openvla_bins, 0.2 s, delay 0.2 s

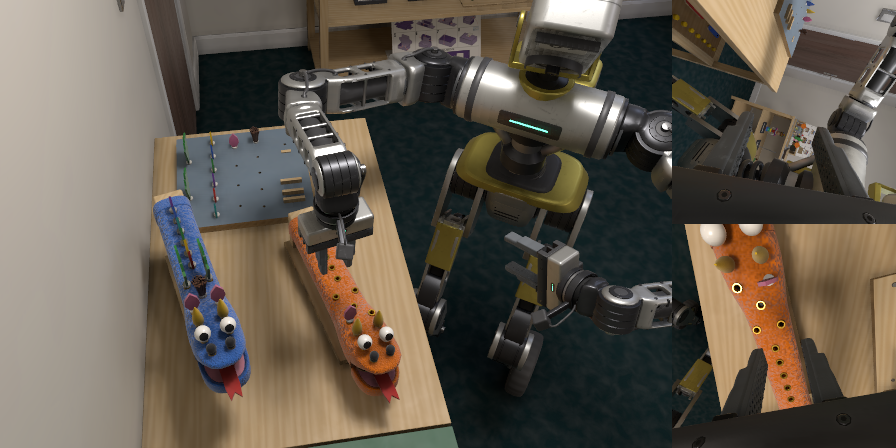R -2 65 1090, -1 65 76, -93 28 -25, 33. L 316 53 1151, -56 -39 73, -17 -81 -56, 56. Base. Camera 1107, 1 -65 -76

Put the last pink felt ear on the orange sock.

112 108 157 129 130 131 77 128 128 128 128 128 128 130 128 128 128
